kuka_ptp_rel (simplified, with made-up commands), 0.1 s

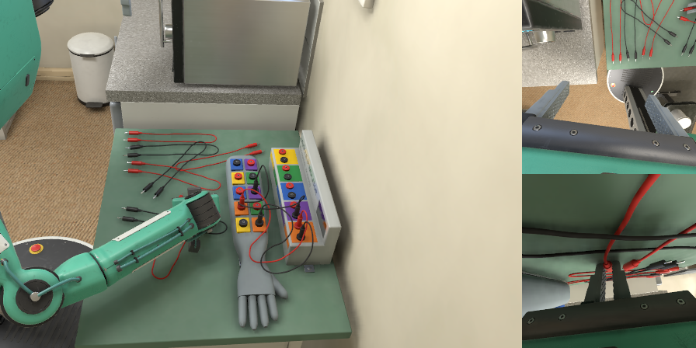R joints 43 22 -63 83 93 -66 110, 533 47 16, -25 72 -64, -94 -34 -1, 11. L joints 117 78 -80 137 -57 109 -114, 321 329 411, 0 0 -100, 0 -100 0, 110. Torso joints 676. Camera 731 -821 931, -2 74 -67, 99 12 10

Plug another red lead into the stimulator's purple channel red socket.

R: PTP_REL {A1 1.03, A2 -0.02, A3 -0.44, A4 0.67, A5 -0.60, A6 -0.82, A7 0.99}
R: GRIP(0.0)
